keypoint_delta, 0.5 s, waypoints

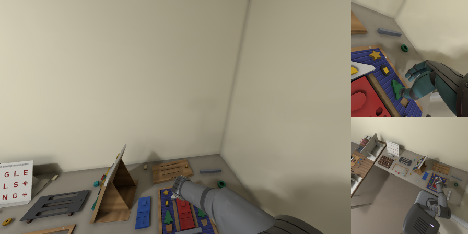R 121 581 339, 2 100 0, 93 -2 38, 29, tips 12 19 104, 20 60 105, 5 60 106. Base. Camera 643, 0 39 92, 100 0 0

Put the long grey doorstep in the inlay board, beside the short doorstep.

R551482598523500493473501509t501512498i500493499m500493498 B500500500
